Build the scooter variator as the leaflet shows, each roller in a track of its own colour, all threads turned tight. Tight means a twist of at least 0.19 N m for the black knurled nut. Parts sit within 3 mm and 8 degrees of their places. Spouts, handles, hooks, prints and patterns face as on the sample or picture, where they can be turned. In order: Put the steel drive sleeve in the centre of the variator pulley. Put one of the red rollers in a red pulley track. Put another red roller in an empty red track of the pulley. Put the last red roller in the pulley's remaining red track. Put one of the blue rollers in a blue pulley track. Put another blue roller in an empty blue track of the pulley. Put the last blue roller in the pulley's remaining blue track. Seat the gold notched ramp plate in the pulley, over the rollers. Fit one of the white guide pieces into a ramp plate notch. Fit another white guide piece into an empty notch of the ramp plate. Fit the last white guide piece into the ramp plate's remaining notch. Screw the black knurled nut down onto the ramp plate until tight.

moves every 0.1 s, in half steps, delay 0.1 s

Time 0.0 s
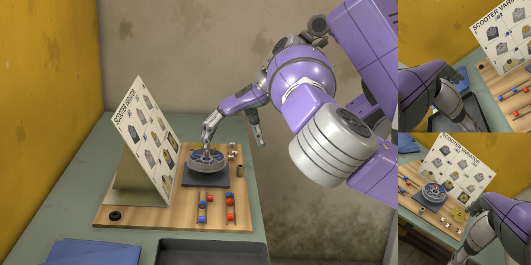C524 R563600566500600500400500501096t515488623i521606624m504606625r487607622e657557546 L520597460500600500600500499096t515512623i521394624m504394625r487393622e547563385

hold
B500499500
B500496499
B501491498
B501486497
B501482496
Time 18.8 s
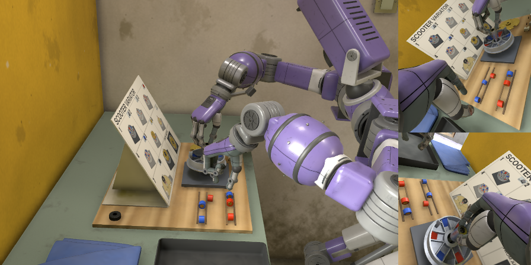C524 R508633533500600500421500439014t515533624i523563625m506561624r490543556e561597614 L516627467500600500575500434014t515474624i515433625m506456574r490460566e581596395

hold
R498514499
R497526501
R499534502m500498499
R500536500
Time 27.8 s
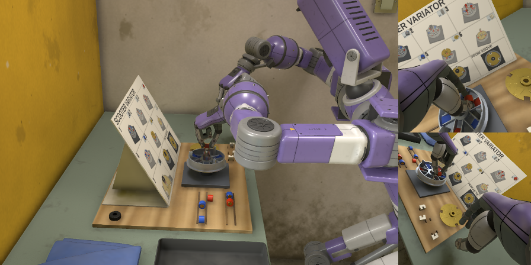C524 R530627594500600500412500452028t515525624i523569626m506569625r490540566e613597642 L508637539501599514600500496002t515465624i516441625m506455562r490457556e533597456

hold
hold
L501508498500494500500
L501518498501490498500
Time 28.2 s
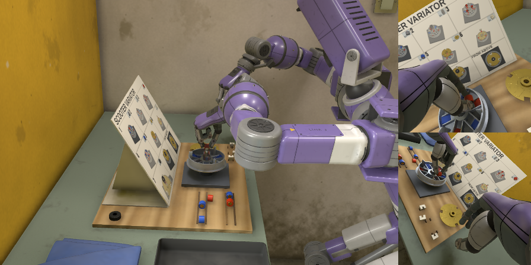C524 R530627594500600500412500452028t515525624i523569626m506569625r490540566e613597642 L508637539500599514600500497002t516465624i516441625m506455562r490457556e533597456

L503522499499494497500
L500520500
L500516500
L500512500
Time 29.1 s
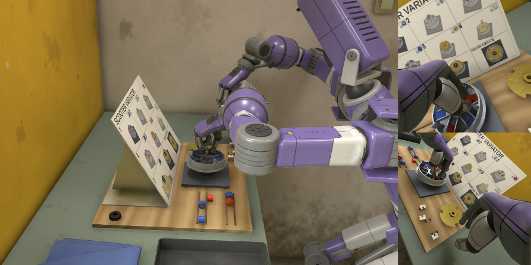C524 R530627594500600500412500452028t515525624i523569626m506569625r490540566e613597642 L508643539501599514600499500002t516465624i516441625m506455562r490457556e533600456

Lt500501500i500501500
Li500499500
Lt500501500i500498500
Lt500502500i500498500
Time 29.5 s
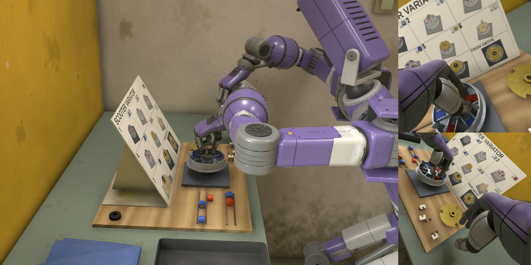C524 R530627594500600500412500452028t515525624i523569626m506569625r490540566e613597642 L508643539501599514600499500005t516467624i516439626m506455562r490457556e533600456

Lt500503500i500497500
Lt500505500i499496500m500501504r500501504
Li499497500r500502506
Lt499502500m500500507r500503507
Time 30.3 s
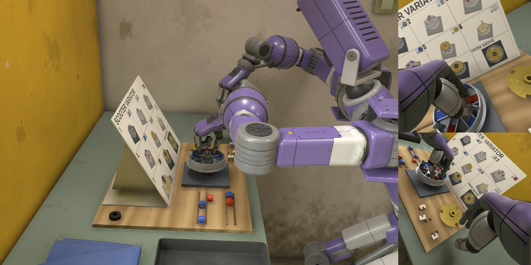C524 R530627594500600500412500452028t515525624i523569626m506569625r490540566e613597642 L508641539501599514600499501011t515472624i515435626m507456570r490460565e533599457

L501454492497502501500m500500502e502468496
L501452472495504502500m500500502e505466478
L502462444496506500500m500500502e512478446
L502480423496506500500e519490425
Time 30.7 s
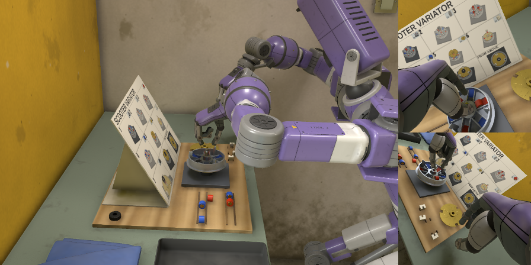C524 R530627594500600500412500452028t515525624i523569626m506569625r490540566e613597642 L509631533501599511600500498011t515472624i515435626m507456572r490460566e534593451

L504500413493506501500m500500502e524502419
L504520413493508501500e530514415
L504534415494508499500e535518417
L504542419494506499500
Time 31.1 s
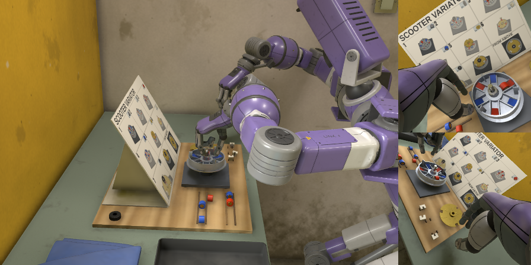C524 R530627594500600500412500452028t515525624i523569626m506569625r490540566e613597642 L510636511500600506600501492011t515472624i515435626m507456574r490460566e540595433

L503550427494506499500
L502552438494508499500
L504546456494508499500
L502536475494506499500
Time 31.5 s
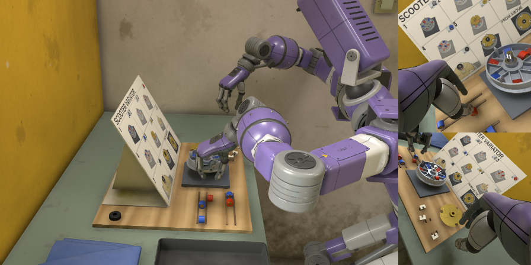C524 R530627594500600500412500452028t515525624i523569626m506569625r490540566e613597642 L510645500500600502599500487011t515472624i515435626m507456574r490460566e548601420

L500526489496504500500
L500518496497504501500
hold
hold
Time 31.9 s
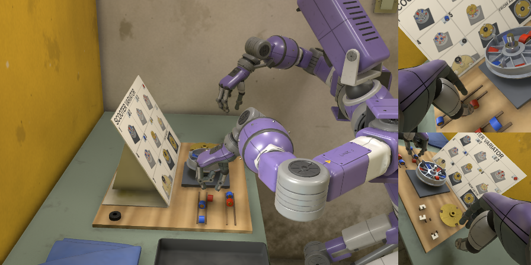C524 R530627594500600500412500452028t515525624i523569626m506569625r490540566e613597642 L510649498500600500599500484011t515472624i515435626m507456574r490460566e549603419

hold
L500514500500494500500t500502500i499498500
L500528500500488500500
L500528500i500499500e495508507
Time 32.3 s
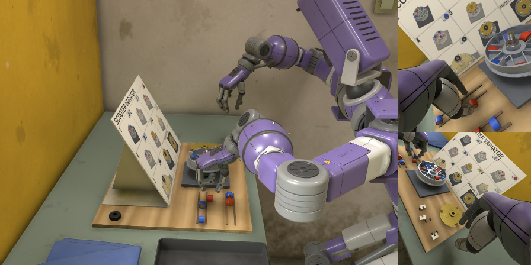C524 R530627594500600500412500452028t515525624i523569626m506569625r490540566e613597642 L510652498500600500599500488013t515473624i515433626m507456574r490460566e548604420

L498520499
L498514499
L500512500
hold
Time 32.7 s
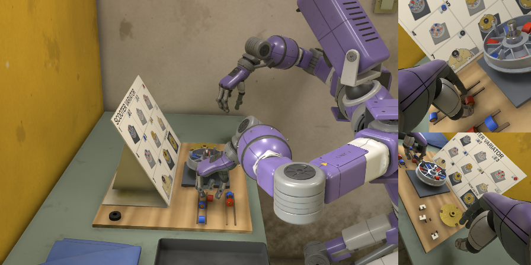C524 R530627594500600500412500452028t515525624i523569626m506569625r490540566e613598642 L510656498500600500599500489014t515474624i515433626m507456574r490460566e548605420

hold
hold
Lt500494500i500506500
hold
Li500506500
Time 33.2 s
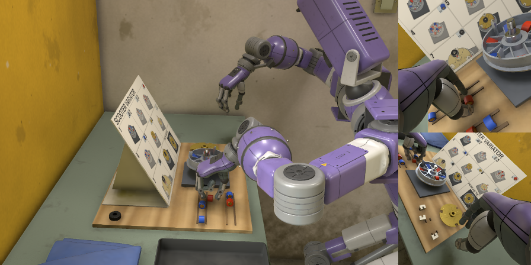C524 R530627594500600500412500452028t515525624i523569626m506569625r490540566e613598642 L510656498500600500599500489008t515470624i515437626m507456574r490460566e548606420

Lt500495500i501507500
Lt500496500i501506500
Lt500498500
Lt501496499i501506498
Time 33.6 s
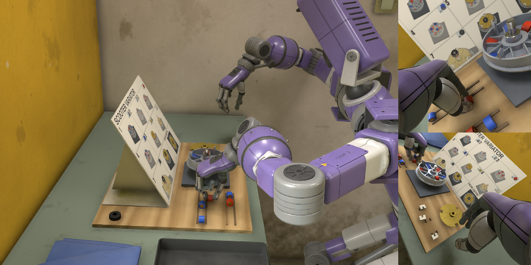C524 R530627594500600500412500452028t515525624i523569626m506569625r490540566e613598642 L510656498500600500599500489004t515467625i516441627m507456574r490460566e548606420

Lt501492497i501510496m500500497r500500497
Lt501488496i502512495
Lm500500497
L500494500t501487496i502512496m500500497r500500497
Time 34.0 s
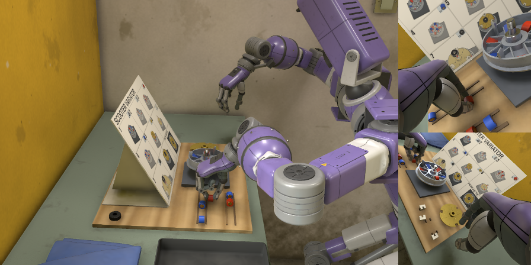C524 R530627594500600500412500452028t515525624i523569626m506569625r490540566e613598642 L510656498500600500599500489003t515467624i516443625m507456571r490460563e548606420

L500482500m500500497
L499472502500504500500m500500497r500500497
L499468508497512501500
L495462517497522503500m500500497r500499497
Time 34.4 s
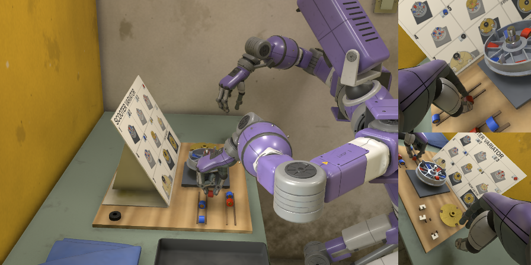C524 R530627594500600500412500452028t515525624i523569626m506569625r490540566e613598642 L510651499499600499599500485002t515467624i516443626m507456568r490460560e548603420

L492458529498532504500
L490456539498536504500e491474511
L490460544497536503500m500500497r500499498
L489462547497534503500
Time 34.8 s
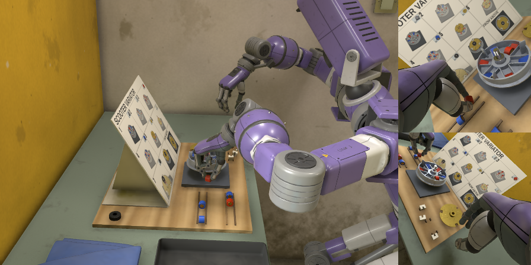C524 R530627594500600500412500452028t515525624i523569626m506569625r490540566e613598642 L508640508496600497591502458002t515467624i516443626m507456565r490458557e546598423

L487464551497536503500
L486468553497536503500
L486472553496536505500
L485478555496536505500
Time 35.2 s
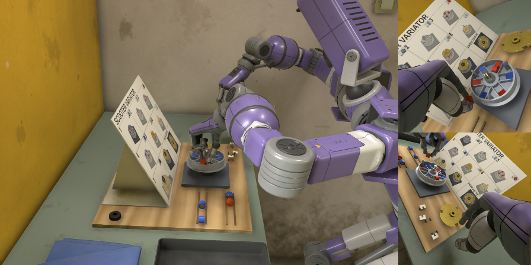C524 R530627594500600500412500452028t515525624i523569626m506569625r490540566e613598642 L504634519492600495575503434002t515467624i516443626m507456564r490458556e541595430

L485488555497534503500e481490540
L487502547495534502500e484492537
L492516534494536504500
L497522518497532503500
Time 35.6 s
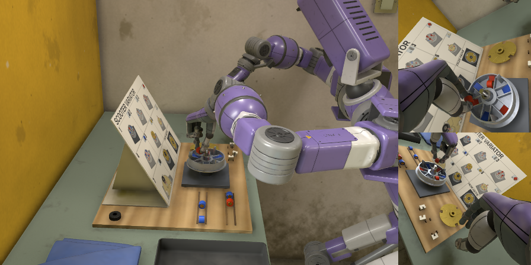C524 R530627594500600500412500452028t515525624i523569626m506569625r490540566e613597642 L502634528490599494558501419002t515467624i516443626m507456564r490458556e538594438

L499520508497526501500
L499512502497518501500
hold
hold
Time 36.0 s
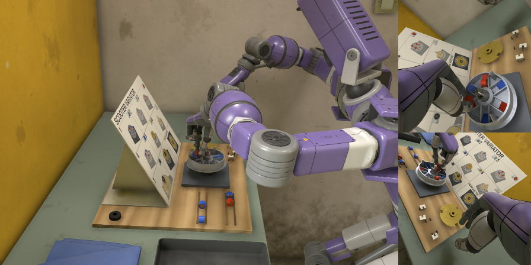C524 R530627594500600500412500452028t515525624i523569626m506569625r490540566e613597642 L502637529488599493546500411002t515467624i516443626m507456564r490458556e538596438

hold
L497508501
L497516503
L499520502
L500520500
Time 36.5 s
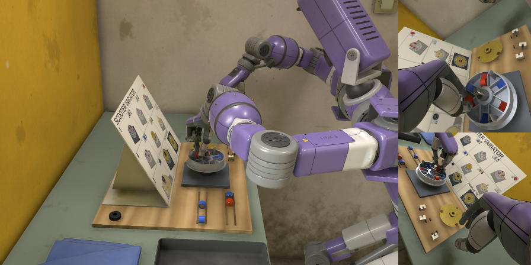C524 R530627594500600500412500452028t515525624i523569626m506569625r490540566e613597642 L501639529488599494546500411002t515467624i516443626m507456564r490458556e537598439

L500516500
L500512500
L500508500
hold
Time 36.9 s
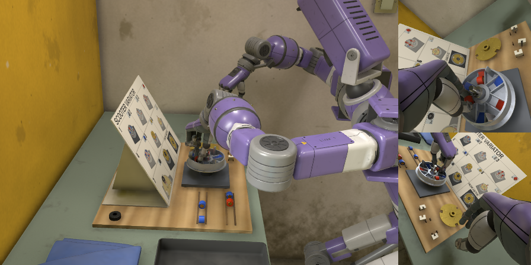C524 R530627594500600500412500452028t515525624i523569626m506569625r490540566e613597642 L501643529488599493547500411002t515467624i516443626m507456564r490458556e537599439

L500500500
hold
hold
Lt502491497i502509497r500499499
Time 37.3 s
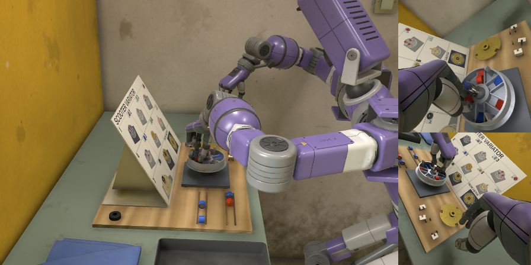C524 R530627594500600500412500452028t515525624i523569626m506569625r490540566e613597642 L501643529488599494547500412002t515467624i516443626m507456564r490458556e538600439

Lt500497499i500503499r500499500
Lt500501500i500499500r500501500
Lt500501500r500501501
Lt500502500i500498500
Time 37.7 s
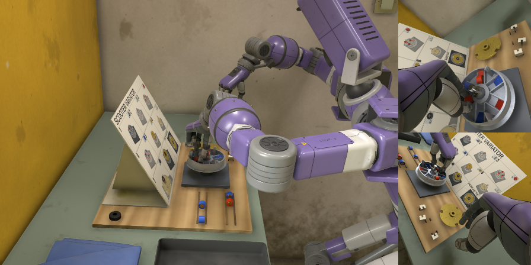C524 R530627594500600500412500452028t515525624i523569626m506569625r490540566e613597642 L501643529488599494547500412005t515468624i516441626m507456564r490458556e538599439

Lt500502500i500498500
Lt500505500i499493500m500500502r500500501
Lt500504500m500501505r500501505
Lt500502500i499496499m500501504r500502506
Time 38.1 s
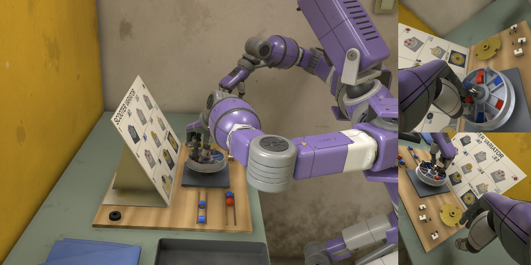C524 R530627594500600500412500452028t515525624i523569626m506569625r490540566e613597642 L501643529488599494547500411011t515472624i515436626m507456566r490458558e538599439

Lm500502505r500502506
L500498500t500499500m500502504r500501505
L500486500r500500503
L501474498500502500500m499500502
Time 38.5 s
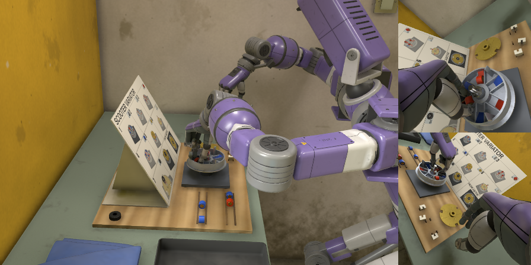C524 R530627594500600500412500452028t515525624i523569626m506569625r490540566e613597642 L501641529488599494547500411010t515472624i515435625m507458571r490460565e537599439

L509464484499508497500m499499502
L520460463500512496500r500500501
L537470439501518494500
L550488419501524494500m500499501e544496421
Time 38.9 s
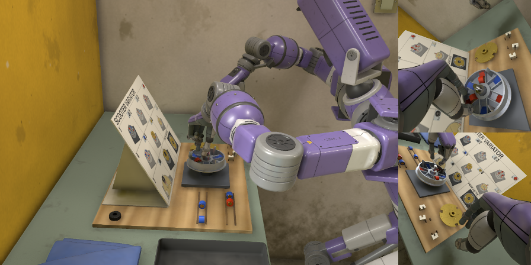C524 R530627594500600500412500452028t515525624i523569626m506569625r490540566e613597642 L506634522490599495538499408011t515472624i515434625m506458573r490460566e541597431

L554506410501526492500m500499501
L554520408501526492500
L552534413501526492500m500499501
L546542422501524492500
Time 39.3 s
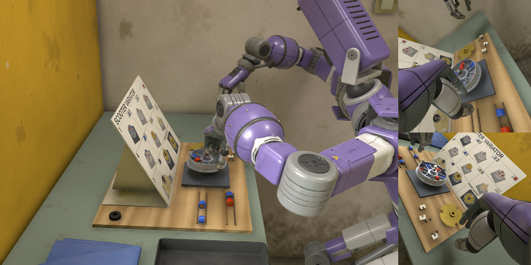C524 R530627594500600500412500452028t515525624i523569626m506569625r490540566e614597642 L518637503494600497520499402011t515472624i515434625m506457573r490460566e554600414

L535550439501526492500
L521550461501524492500
L510540481501520492500
L503526493501516494500
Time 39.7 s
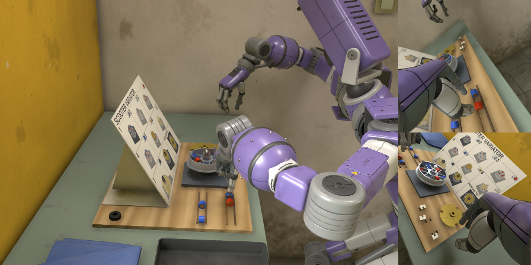C524 R530627594500600500412500452028t515525624i523569626m506569625r490540566e613597642 L523647493499600500503500400011t515472624i515434625m506457574r490460566e561605407

L501514498501510498500
hold
L500500500500500500500
hold
L500502500t500502500i500499500
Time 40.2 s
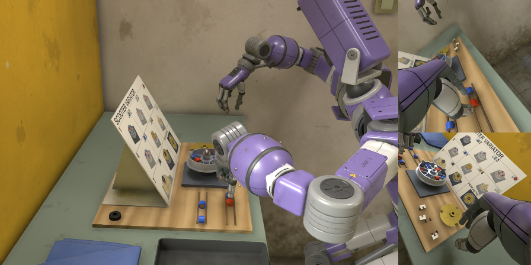C524 R530627594500600500412500452028t515525624i523569626m506569625r490540566e613597642 L523649493500600500498500400011t515472624i515434625m506457574r490460566e561606408

L501516503500506500500
L501528503498510499500
L501528503498508499500
L500520500
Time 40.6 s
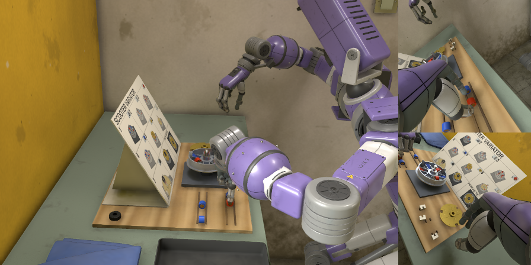C524 R530627594500600500412500452028t515525624i523569626m506569625r490540566e613597642 L523653493500600499493499400014t515474624i515433625m506456574r490460566e560607409

L500514500
L500510500
L500506500
hold
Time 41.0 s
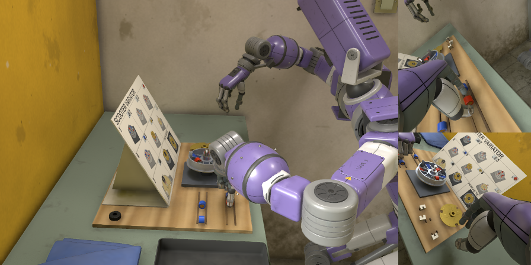C524 R530627594500600500412500452028t515525624i523569626m506569625r490540566e613597642 L523656494500600499493499400014t515474624i515433625m506456574r490460566e560608409

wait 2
Lt500495500i500504500
hold
Lt500495500
Lt500496500i500504500
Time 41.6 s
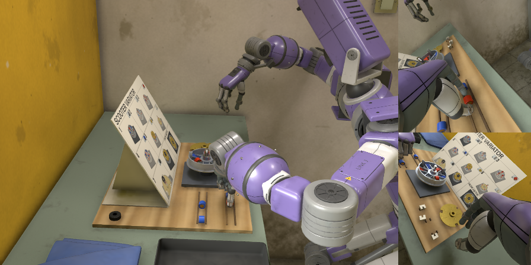C524 R530627594500600500412500452028t515525624i523569626m506569625r490540566e613597642 L524656493500600499493499400008t515470624i515436625m506456574r490460566e560608409

Lt500496500i500504500
Lt500496500
Lt500496500i500504500
Lt500498499i500502499
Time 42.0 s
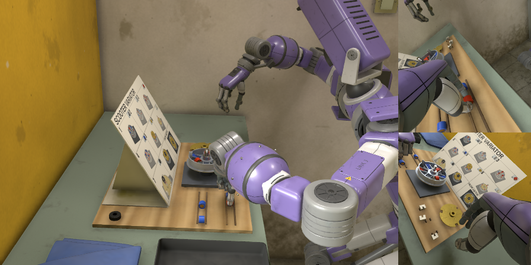C524 R530627594500600500412500452028t515525624i523569626m506569625r490540566e613597642 L523656493500600499493499400003t515466625i515439626m506456574r490460566e560608409

Lt501494498i501506498m500500499r500499498
Lt501490496i502510496m500500497r500500497
L500494500t501489497i502510497
L500482500m500500497r500500497e499488497
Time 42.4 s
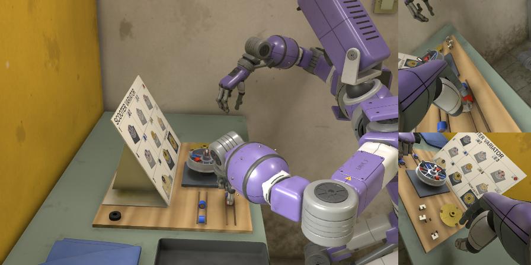C524 R530627594500600500412500452028t515525624i523569626m506569625r490540566e613597642 L523655493500600499493499400002t515465624i516441625m506456572r490460564e560608409

L499468508500502500500t501490497i501510497m500500497r500500497e489480506
L495456522499510497500m500500497
L487444540498516495500m500500497r500500497
L481436559498522495500
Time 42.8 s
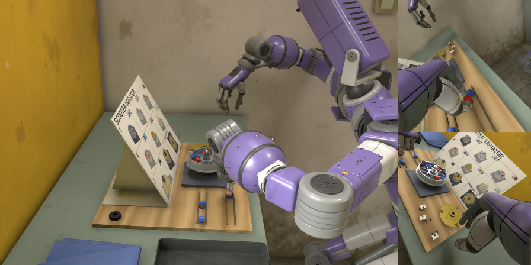C524 R530627594500600500412500452028t515525624i523569626m506569625r490540566e613598642 L522646498502600499487499401002t515465624i516441625m506456568r490460561e554604413

L479434576496524494500m500500497r500499497
R500500500 L478438582497526492500
L476450583499524493500e439474602
L472460590498524495500m500500497r500499498e446474612
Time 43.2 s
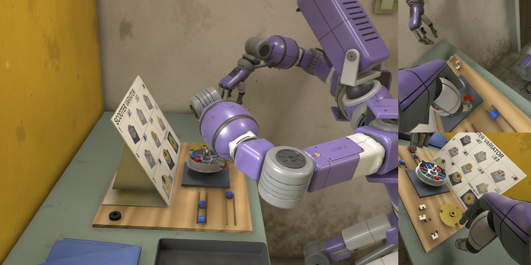C524 R530627594500600500412500452028t515525624i523569626m506569625r490540566e613598642 L517633515507600496468498405002t515465624i516441625m506456566r490459558e540599433

L477486579498524495500e461488603
L485518557499526493500e476508581
L491534531499522493500e488516554
L496532514500518496500
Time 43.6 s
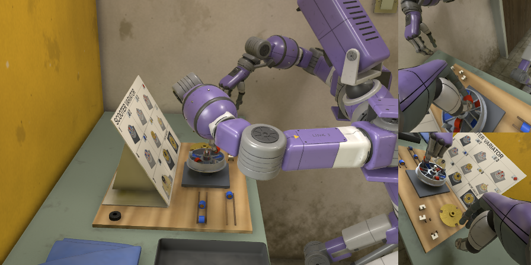C524 R530627594500600500412500452028t515525624i523569626m506569625r490540566e613597642 L514635528511599493450499413002t515465624i516441625m507456563r490458556e533600452

L498520504501512498500
hold
L500500500500502500500
hold
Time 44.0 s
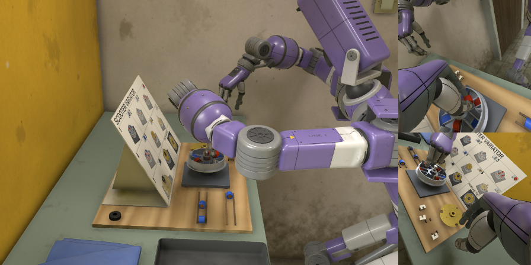C524 R530627594500600500412500452028t515525624i523569626m506569625r490540566e613597642 L514637528512599492446500416002t515465624i516441625m507456563r490458556e533601454

L500500500
L501504498500498500500
L501512498500494500500
L500518500500494500500
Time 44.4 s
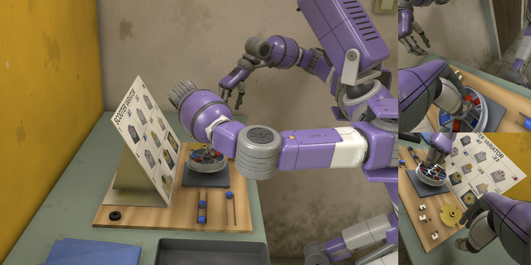C524 R530627594500600500412500452028t515525624i523569626m506569625r490540566e613597642 L514638528512599493448500415002t515465624i516441625m507456563r490458556e533602454

L500520500500496500500
L500518500
L500516500
L500510500
